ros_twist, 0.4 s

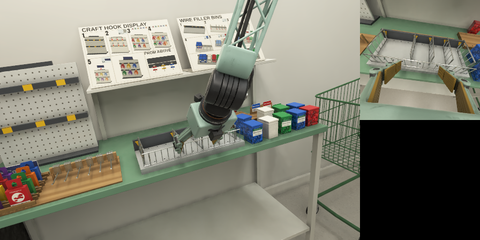R 522 728 76, 71 1 -71, 0 -100 0, 132. Base. Camera -180 981 425, 91 -26 -32, -31 -94 -12

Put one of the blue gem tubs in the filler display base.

twist: {linear: {x: -0.013, y: -0.033, z: 0.164}, angular: {x: -0.05, y: 0.04, z: 0.15}}
gripper: {position: 0.092}
cmd_vel: {linear: {x: 0.000, y: 0.000}, angular: {z: 0.000}}
